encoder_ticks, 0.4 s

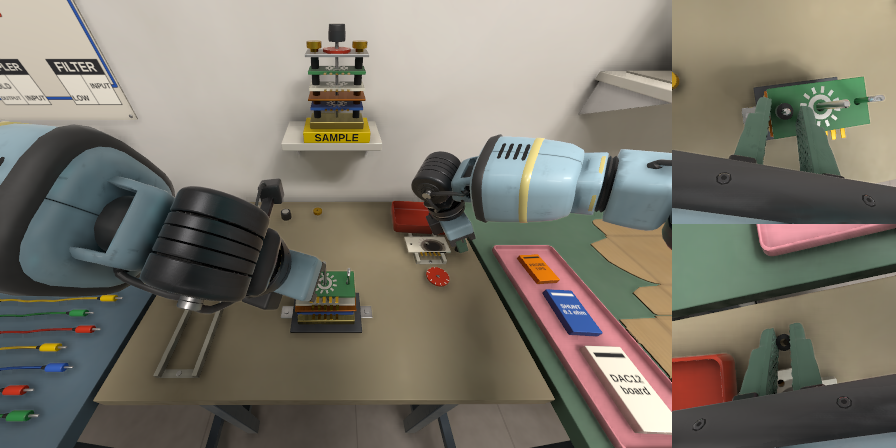R joints 131 27 -117 80 -97 94 140, 597 -288 27, 1 -51 -86, -100 -2 1, 12. L joints 138 31 -98 133 -109 77 86, 437 58 126, 47 -17 -87, -34 -94 0, 24. Torso joints 347. Base. Head 0 43. Camera 218 0 443, 73 0 -68, 0 -100 0
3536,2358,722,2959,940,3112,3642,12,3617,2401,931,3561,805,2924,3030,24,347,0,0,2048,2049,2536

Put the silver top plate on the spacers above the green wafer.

3611,2367,732,3127,936,3119,3614,0,3642,2514,923,3599,878,2940,3013,24,347,0,0,2048,2049,2535
